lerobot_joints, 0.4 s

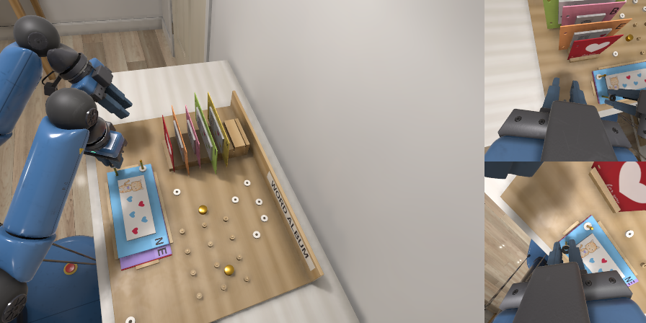R joints -52 17 107 2 -112 -7, 366 162 80, 10 18 -98, 87 -50 0, 17. L joints 27 -9 141 26 -105 -34, 415 282 124, 54 -20 -82, -34 -94 0, 24. Torso joints 622. Base. Camera 444 -284 692, 30 49 -82, 93 -34 14
{"right_j1.pos": -52.1, "right_j2.pos": 17.5, "right_j3.pos": 106.5, "right_j4.pos": 1.8, "right_j5.pos": -112.3, "right_j6.pos": -7.1, "right_grip.pos": 18, "left_j1.pos": 27.3, "left_j2.pos": -9.0, "left_j3.pos": 140.9, "left_j4.pos": 26.1, "left_j5.pos": -104.9, "left_j6.pos": -34.4, "left_grip.pos": 25, "t1.pos": 622.2, "forward.pos": 0.0, "left.pos": 0.0, "turn_left.pos": 0.0}

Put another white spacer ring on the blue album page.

{"right_j1.pos": -52.1, "right_j2.pos": 15.8, "right_j3.pos": 104.2, "right_j4.pos": 1.7, "right_j5.pos": -108.3, "right_j6.pos": -7.2, "right_grip.pos": 0, "left_j1.pos": 27.3, "left_j2.pos": -9.0, "left_j3.pos": 140.9, "left_j4.pos": 26.1, "left_j5.pos": -104.9, "left_j6.pos": -34.4, "left_grip.pos": 25, "t1.pos": 622.2, "forward.pos": 0.1, "left.pos": -0.1, "turn_left.pos": 0.0}
